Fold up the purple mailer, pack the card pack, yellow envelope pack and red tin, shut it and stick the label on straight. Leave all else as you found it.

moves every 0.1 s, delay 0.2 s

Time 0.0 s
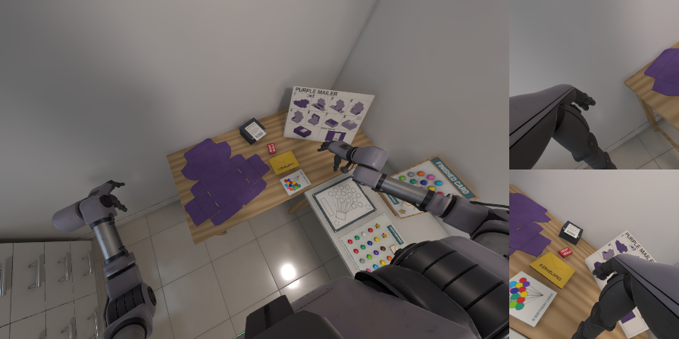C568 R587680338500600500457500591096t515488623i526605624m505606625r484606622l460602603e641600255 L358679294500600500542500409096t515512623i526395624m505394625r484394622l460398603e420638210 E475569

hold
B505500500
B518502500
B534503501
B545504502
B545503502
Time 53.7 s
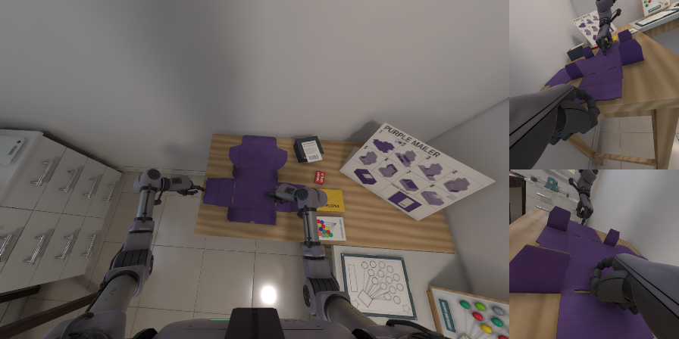C568 R529714297481598490417490555000t533578595i527614620m505540564r489537559l473536554e551652213 L420713306519597485409512459000t533422595i526395623m505459564r489462559l473464554e410641234 E500569

Ri499493503 L509495498499501487500i501489496
Ri499492503 L510490499i502485494
Ri499492503 L513487498i501487495
Ri499492503 L516486498i502486495
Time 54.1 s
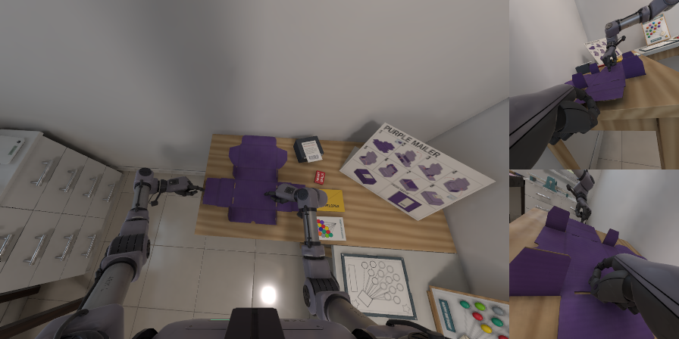C568 R529713297481598490418489556000t533578595i527613620m505540564r489537559l473536554e551652213 L422713306541590483414532459000t533422595i526398624m505459564r489462559l473464554e409637244 E500569

L504490499499500502500i501491496
Ri499490504 L485498500500500504500i501492497
Ri499489504 L478508501501500507500
L482516501501500509500i500499499
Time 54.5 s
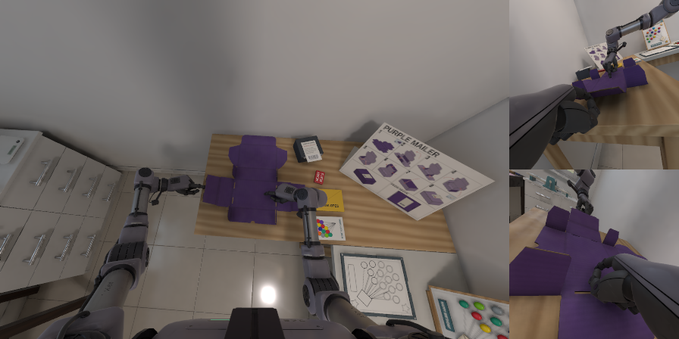C568 R529714297481598490418490556000t533578595i527614620m505540564r489537559l473536554e550652213 L425708305541590482414531459000t533422595i527383618m505459564r489462559l473464554e407639239 E500569

Ri499489504 L495517500500500507500i500503501
Ri499488504 L508513499i500504501
L518507498500500499500i500502500
Ri499487504 L524504496500500496500i500501500
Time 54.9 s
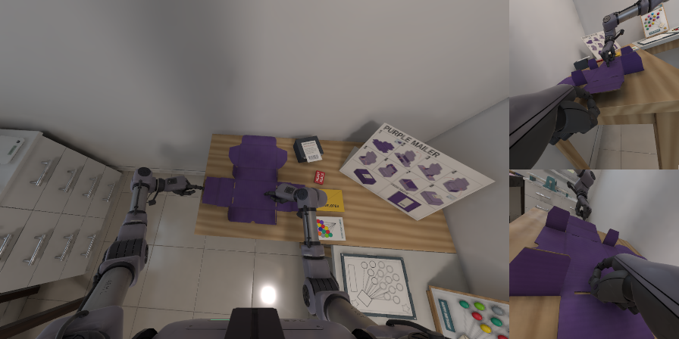C568 R529713297481598490418490556000t533578595i527613620m505540564r489537559l473536554e550652213 L419713306532593483412523459000t533422595i527382618m505459564r489462559l473464554e408638241 E500569

Ri499487504 L527501496500500494500i500499500
Ri499487504 L527498497499500492500
Ri499486504 L522492498499501493500i500502501
L515484498i500504502
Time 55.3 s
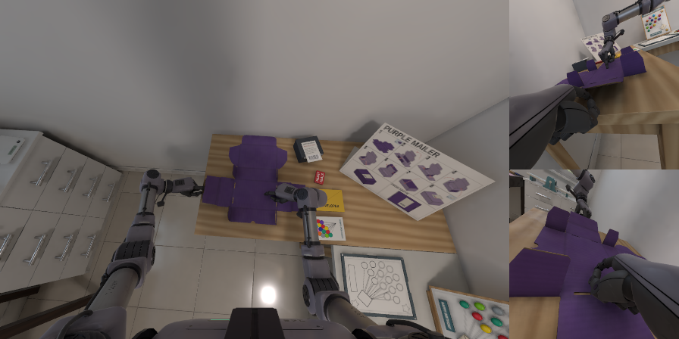C568 R529713297481598490418490556000t533578595i527612620m505540564r489537559l473536554e550652213 L429715305536592483413527459000t533422595i527385619m505459564r489462559l473464554e412641239 E500569

Ri499486504 L512480497500500499500i500504502
Ri499486505 L515479497i500503501
Ri499486505 L520480497500500501500
Ri499485505 L524482497500500502500i500501500
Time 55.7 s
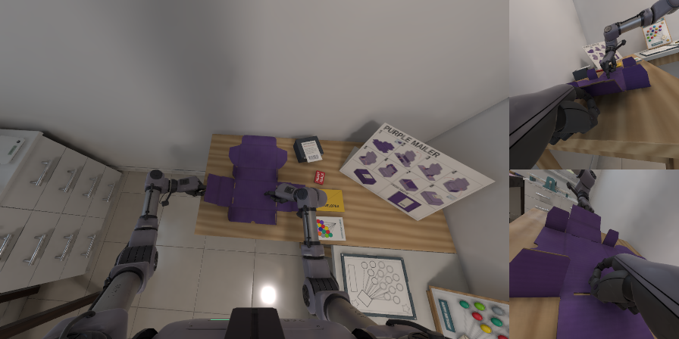C568 R529713297481598490418489556000t533578595i527611621m505540564r489537559l473536554e550652213 L437709304542589482414532459000t533422595i527389621m505459564r489462559l473464554e414643235 E500569

R502506496 L512490498500500504500
R502501496i499486504 L485504500500500504500i500498499
R504493496 L464509502501500505500i500497499
R509483496 L455503503501500507500
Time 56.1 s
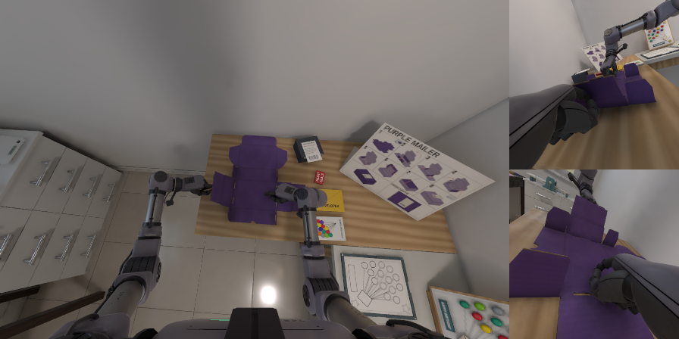C568 R529713297481598490418490556000t533578595i527611621m505540564r489537559l473536554e550652213 L444702304539591483413529459000t533422595i526393622m505459564r489462559l473464554e416645228 E500569

R517476497498500496500i499490502 L455493503501500510500
R522475497499501496500i501506498 L456483505501500513500
R525482495499503495500i501510498 L470471503501500513500
R528490492498504494500i501511497 L494458500501500511500
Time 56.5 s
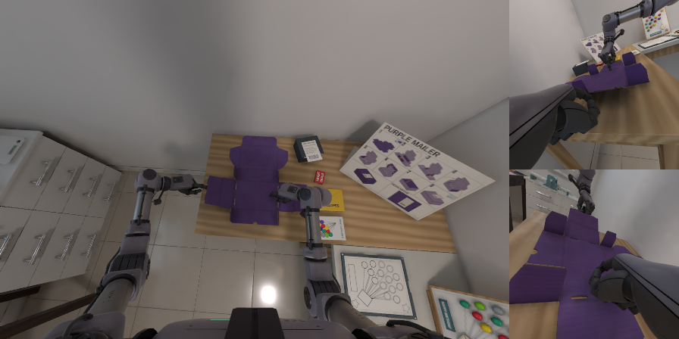C568 R533707296485598488417494556000t533578595i525596625m505540564r489537559l473536554e552652212 L427703305529594484411520459000t533422595i526390621m505459564r489462559l473464554e408641231 E500569

R531495492498505493500i501507497 L518455497500500508500
R532497492498505492500 L533461497500500507500
R531498492498505492500 L543474497500500505500
R531498492498505492500i500501500 L552488496500500503500
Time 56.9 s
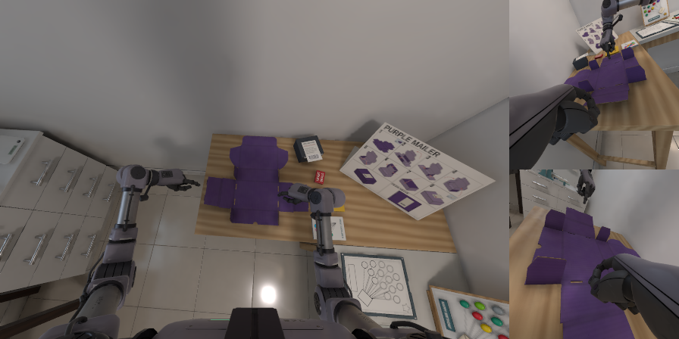C568 R547701293493599487421503561000t533578595i526609622m505540564r489537559l473536554e561652206 L423685305512598485409505460000t533422595i526390621m505459564r489462559l473464554e403640225 E500569

R531498492498506492500 L555504495500500502500
R531498491498506492500 L553515495
R531497491498505492500 L549524496500501499500
R531498492498505492500 L543532497500501497500
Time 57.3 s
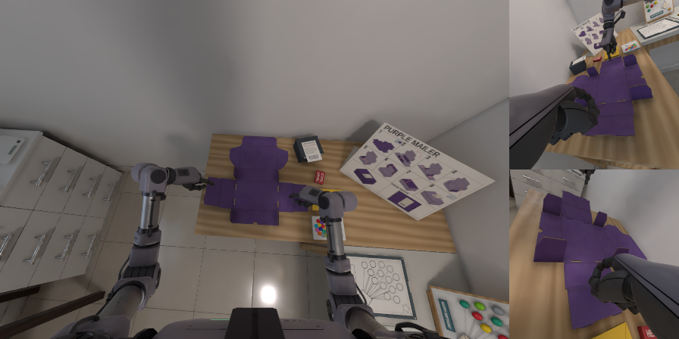C568 R559700289503599484427513567000t533578595i526610621m505540564r489537559l473536554e568651203 L442681304507599486409501459000t533422595i526390621m505459564r489462559l473464554e420647224 E500569

R529498493499505492500 L539536497500500497500
R530498492498505492500 L539539496499500497500
R524498493498504494500 L530530496500500497500
R511499497 L514514499
